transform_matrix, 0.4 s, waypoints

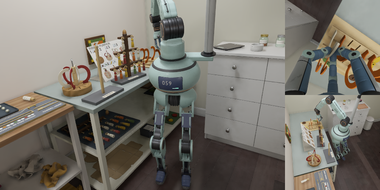R -501 -168 921, -4 16 -99, -30 -94 -14, 0, tips 0 -11 146, 6 4 144, -4 4 146. Base. Camera 1241 202 1283, -87 -28 -40, -28 96 -7
matrix: 0.953 -0.302 -0.038 -0.501 -0.292 -0.943 0.159 -0.168 -0.084 -0.140 -0.987 0.921; gripper: 0.000; thumb: 0.000 -0.011 0.146; index: 0.006 0.004 0.144; middle: -0.004 0.004 0.146
base: 0.000 0.000 0.000

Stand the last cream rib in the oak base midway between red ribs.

matrix: 0.953 -0.302 -0.038 -0.498 -0.293 -0.943 0.159 -0.168 -0.083 -0.140 -0.987 0.957; gripper: 0.006; thumb: 0.000 0.005 0.137; index: -0.011 -0.006 0.132; middle: 0.014 -0.008 0.131
